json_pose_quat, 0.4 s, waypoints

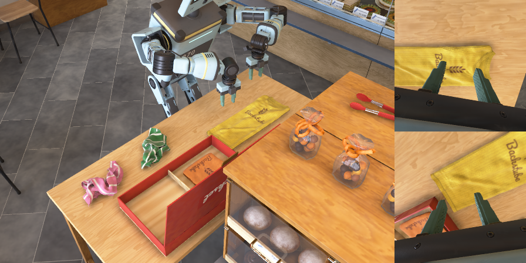R 501 -141 200, 0 -1 -100, 27 96 -1, 50. L 452 124 201, 0 -1 -100, 27 96 -1, 50. Base. Camera 1509 -1250 1433, -54 48 -69, 68 73 -2
{"right": {"position": [0.501, -0.141, 0.200], "rotation": [0.001, -0.135, -0.991, 0.006], "gripper": 0.050}, "left": {"position": [0.452, 0.124, 0.201], "rotation": [0.001, -0.134, -0.991, 0.004], "gripper": 0.050}, "base": [0.000, 0.000, 0.000]}

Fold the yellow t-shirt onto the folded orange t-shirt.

{"left": {"position": [0.434, 0.124, 0.201]}, "base": [0.017, 0.000, 0.000]}
